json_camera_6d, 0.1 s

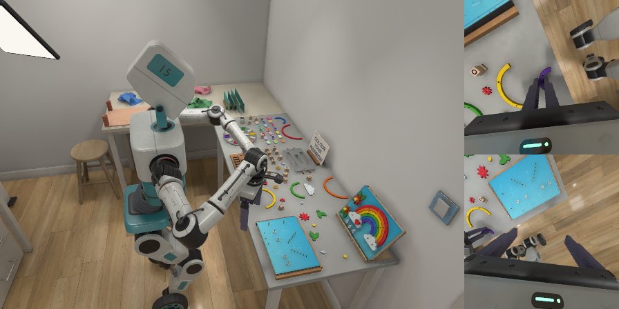R 70 223 1105, -2 80 59, -40 54 -74, 128. L 96 214 1483, -2 81 59, -100 -6 6, 13. Base. Camera 1064, 2 -81 -59
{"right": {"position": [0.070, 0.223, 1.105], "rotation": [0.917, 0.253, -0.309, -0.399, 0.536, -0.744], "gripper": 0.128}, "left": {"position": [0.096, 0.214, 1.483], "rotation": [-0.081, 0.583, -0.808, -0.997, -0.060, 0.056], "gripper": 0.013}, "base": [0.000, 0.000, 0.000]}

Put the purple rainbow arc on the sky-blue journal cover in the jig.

{"right": {"position": [0.070, 0.223, 1.105], "rotation": [0.917, 0.253, -0.309, -0.399, 0.536, -0.744], "gripper": 0.128}, "left": {"position": [0.096, 0.199, 1.473], "rotation": [-0.080, 0.583, -0.808, -0.997, -0.061, 0.055], "gripper": 0.000}, "base": [0.000, 0.000, 0.000]}
